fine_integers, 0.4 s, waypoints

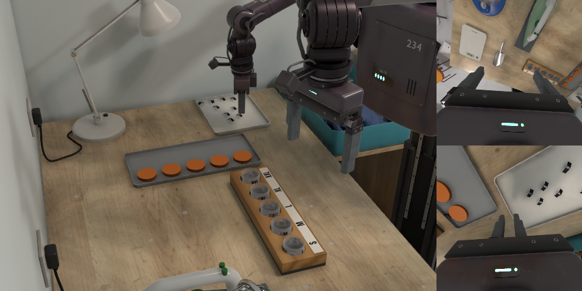R 138 -548 888, 0 1 -100, -63 -78 0, 19. L 558 179 1268, 0 0 -100, 0 -100 0, 110. Base. Camera 1148 722 1774, -49 -68 -53, -81 59 -1
13802,-54769,88754,-29566,10474,29,1914,55753,17869,126848,31416,-14,44,11000,0,0,0

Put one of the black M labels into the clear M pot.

9325,-61613,87303,-27668,14914,26,1914,55731,17864,126906,31413,-6,37,11000,2,1,0
